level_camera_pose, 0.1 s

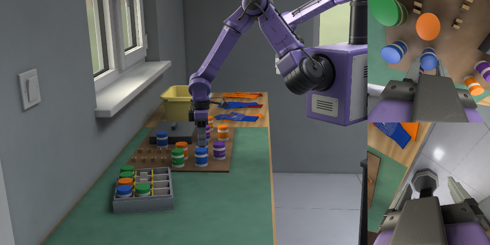R 448 363 2032, 0 100 0, 83 0 56, 94. L 42 532 1595, 0 100 0, 3 0 100, 42. Base. Camera 604, -1 28 96, 100 5 0
R612591758500600500583500556094 L510633649500600500503500600042 B500500500

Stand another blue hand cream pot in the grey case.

L510629649500600500503500600032
